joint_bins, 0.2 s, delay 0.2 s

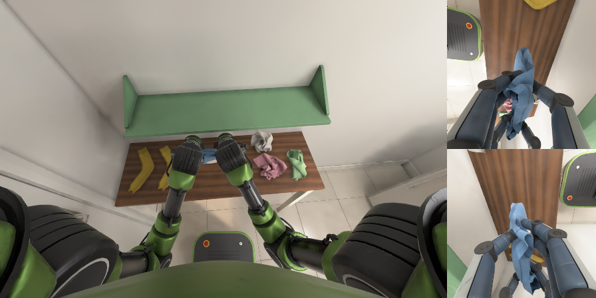R joints -38 0 130 -26 -80 -151, 465 3 1114, 25 9 -96, -97 -4 -26, 0, tips 0 -7 146, 12 7 147, -12 5 147. L joints -25 -8 138 -23 -79 -153, 456 105 1115, 27 -5 -96, 96 13 26, 1, tips 0 13 145, 12 -5 147, -12 -6 148. Torso joints 754. Base. Camera 101 1 1745, 52 0 -85, 0 -100 0

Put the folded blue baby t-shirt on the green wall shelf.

128 128 128 128 128 128 0 128 128 128 128 128 128 128 128 128 128 128 128 128 128 128 0 128 128 128 128 128 128 128 128 128 142 128 128 128
